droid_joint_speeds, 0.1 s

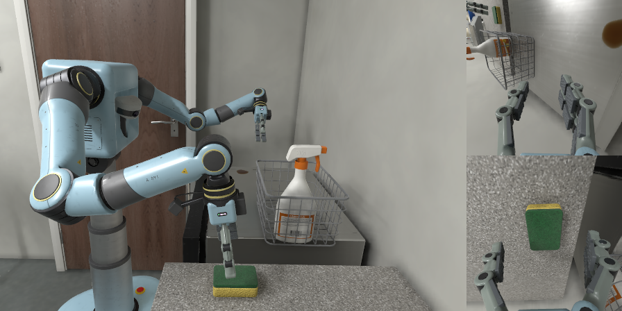R joints 24 52 91 53 -103 0, 475 -530 949, 17 1 -99, -2 100 1, 104. L joints 57 11 60 62 -110 17, 621 162 1053, 0 -77 -64, 0 64 -77, 47. Torso joints 451. Camera 451 -1063 1340, 4 95 -30, 100 -3 4

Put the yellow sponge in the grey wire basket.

[-0.01, -0.07, -0.06, -0.09, 0.04, -0.01, 0.00, 0.00, 0.00, -0.01, 0.00, 0.00, -0.01, 0.55, 0.000]
